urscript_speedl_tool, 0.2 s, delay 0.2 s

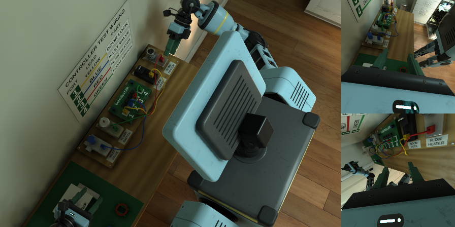R 5 1230 783, -37 69 -62, 40 72 56, 53. L -257 1195 196, 41 53 74, 87 0 -49, 53. Base. Camera 1421, 1 92 38, 100 -1 0

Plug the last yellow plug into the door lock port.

speedl(in_tool([-0.040, -0.019, -0.036, 0.19, 0.13, -1.53]), a=5) # right
rq_move(133) # right
speedl(in_tool([0.000, 0.000, 0.000, 0.00, 0.00, 0.00]), a=5) # left
rq_move(131) # left
set_base([0.000, 0.000, 0.00])
